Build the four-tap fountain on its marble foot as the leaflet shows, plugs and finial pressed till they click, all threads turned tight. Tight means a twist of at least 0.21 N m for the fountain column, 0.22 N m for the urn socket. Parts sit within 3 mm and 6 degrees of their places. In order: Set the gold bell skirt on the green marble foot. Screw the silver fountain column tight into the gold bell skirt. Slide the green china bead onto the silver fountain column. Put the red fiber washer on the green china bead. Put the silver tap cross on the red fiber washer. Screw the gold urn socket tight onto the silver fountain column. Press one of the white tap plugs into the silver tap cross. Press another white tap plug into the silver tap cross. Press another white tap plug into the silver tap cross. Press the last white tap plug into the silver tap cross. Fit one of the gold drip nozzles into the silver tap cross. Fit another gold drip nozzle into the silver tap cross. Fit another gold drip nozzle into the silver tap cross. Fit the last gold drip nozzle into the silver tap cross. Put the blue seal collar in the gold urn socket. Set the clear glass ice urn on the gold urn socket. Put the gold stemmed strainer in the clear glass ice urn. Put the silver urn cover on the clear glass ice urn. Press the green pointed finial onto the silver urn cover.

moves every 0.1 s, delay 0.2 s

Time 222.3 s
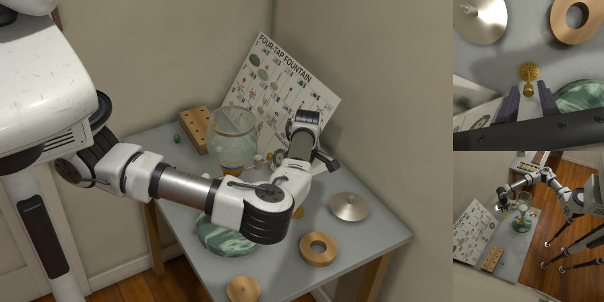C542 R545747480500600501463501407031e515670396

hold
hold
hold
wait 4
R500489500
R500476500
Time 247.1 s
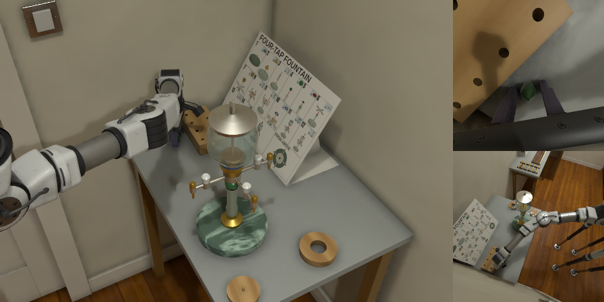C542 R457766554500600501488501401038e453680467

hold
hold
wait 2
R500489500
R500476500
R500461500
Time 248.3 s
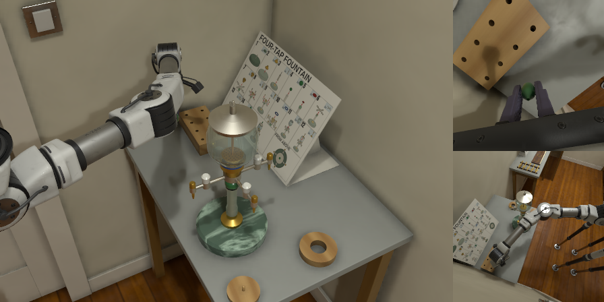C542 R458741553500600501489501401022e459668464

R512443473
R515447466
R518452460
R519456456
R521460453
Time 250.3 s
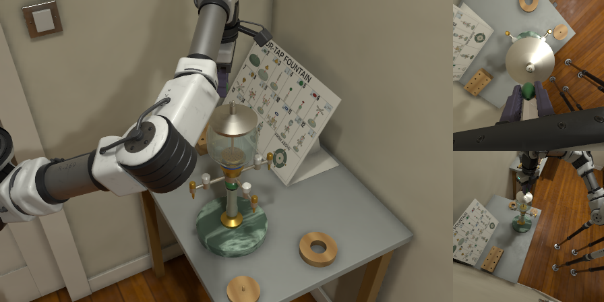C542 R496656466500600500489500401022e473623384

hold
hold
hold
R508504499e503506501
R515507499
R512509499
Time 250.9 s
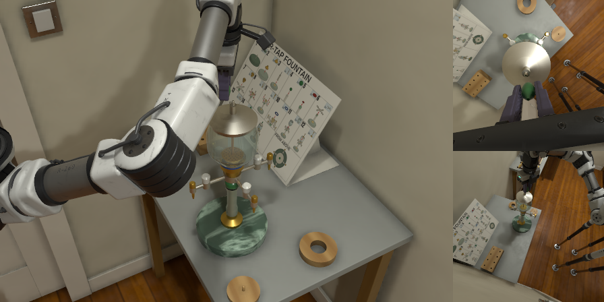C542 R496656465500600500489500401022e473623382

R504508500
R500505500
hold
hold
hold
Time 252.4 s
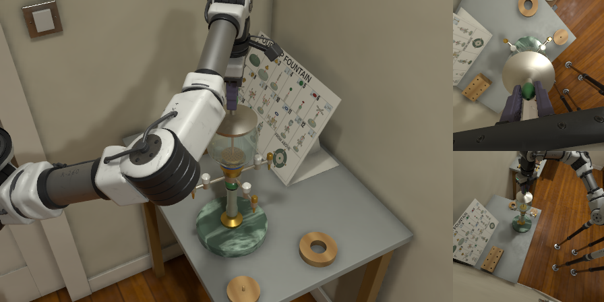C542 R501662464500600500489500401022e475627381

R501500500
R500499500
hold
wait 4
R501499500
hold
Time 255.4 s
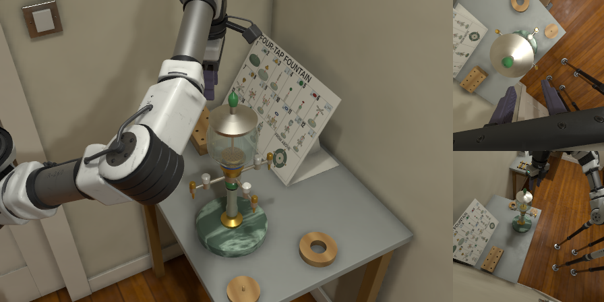C542 R487648456500600500489500401050e469620375

R452494472
R459494476
R469496482
R483498490
hold
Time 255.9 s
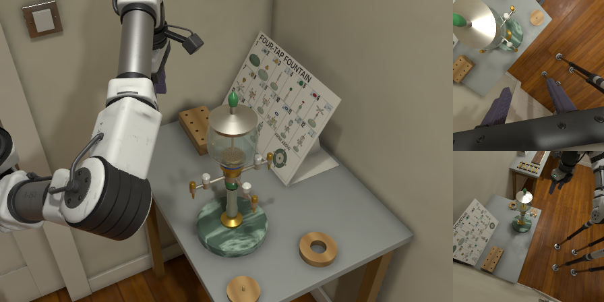C542 R463645442501600500489500401060e460619358

hold
hold
hold
hold
hold
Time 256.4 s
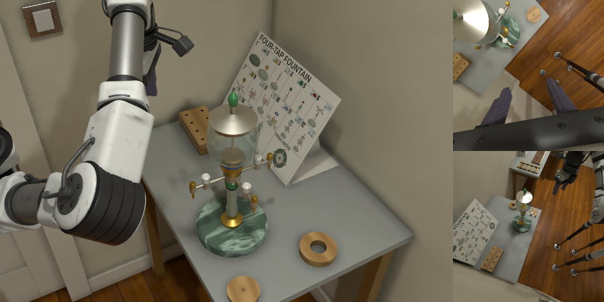C542 R460645440500600500489500401060e458619356

hold
hold
hold
hold
hold
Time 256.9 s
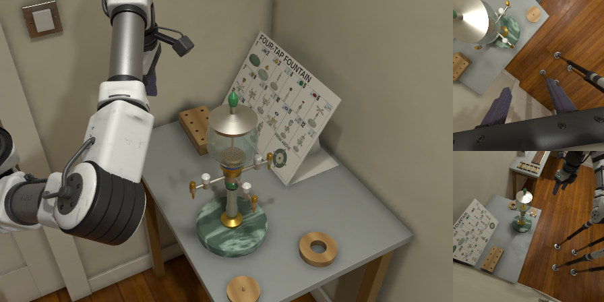C542 R460645440500600500489500401060e458619356

done
